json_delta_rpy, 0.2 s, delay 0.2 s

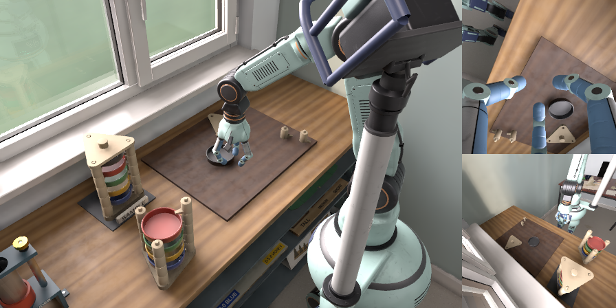R 382 95 245, -1 0 -100, 100 2 -1, 41, tips 0 -28 146, 25 14 147, -25 14 146. Base. Camera -195 761 1041, 50 -56 -66, -74 -67 2

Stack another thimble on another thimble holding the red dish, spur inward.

{"arm": {"position": {"x": 3.1, "y": -45.8, "z": -12.3}, "rotation": {"roll": 0.0, "pitch": 0.2, "yaw": 1.7}}}
